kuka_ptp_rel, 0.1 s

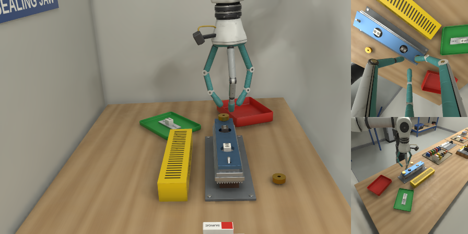R joints 80 63 -81 121 85 -91 142, 498 -287 120, 0 1 -100, 10 -99 -1, 37, tips 0 -24 199, 21 12 199, -22 13 199. Torso joints 413. Base. Camera 508 583 429, 13 -92 -36, -99 -12 -7

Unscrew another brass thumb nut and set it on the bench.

PTP_REL {A1 -0.16, A2 0.20, A3 -0.36, A4 -1.13, A5 -0.26, A6 0.57, A7 5.42}
GRIP(36.9)
